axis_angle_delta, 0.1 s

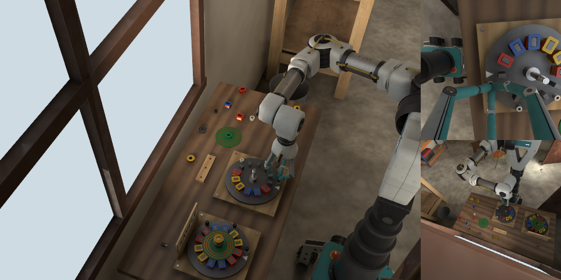R 369 22 62, 0 0 -100, 89 -46 0, 0, tips 0 -5 200, 5 3 200, -4 4 199. Base. Camera 148 951 1386, 30 -56 -77, -89 -46 0

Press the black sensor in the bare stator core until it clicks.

position: 0.0 0.0 0.4; rotation: 0.87 0.37 -0.32 0.1; thumb: 0.0 0.8 -0.3; index: -0.9 -0.5 -0.3; middle: 0.8 -0.6 -0.3
base: 0.0 0.0 0.0
